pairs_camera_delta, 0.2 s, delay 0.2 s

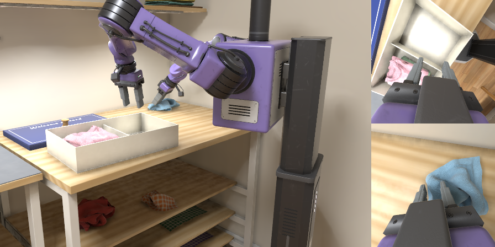R -154 -119 1920, -57 70 43, 37 -25 90, 37. L -189 -74 1290, 10 88 47, 89 14 -44, 50. Base. Camera 455, 1 -96 -27

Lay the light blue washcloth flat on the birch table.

R: position x=-4 y=+15 z=+6 rotation rx=+0.0 ry=-0.5 rz=-0.1 grip=-3 | L: position x=+0 y=+0 z=+0 | base forward=+0 left=+0 turn_left=+0.0
